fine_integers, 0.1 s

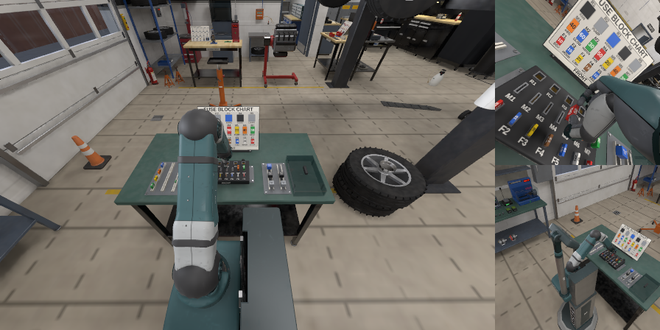R 65 -593 104, 0 0 -100, -2 -100 0, 14, tips 18 26 107, 17 66 108, 7 45 63. Base. Head -90 47. Camera -60 93 817, 0 -69 -73, -100 0 0
6532,-59257,10422,31410,-307,32,1416,1768,2604,10708,1731,6558,10832,664,4480,6310,0,0,0,-15701,8142

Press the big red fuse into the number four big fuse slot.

6835,-59294,8807,31409,-200,23,0,1739,3009,10512,1838,5884,10565,666,4486,6306,-6,0,-5,-15695,8140
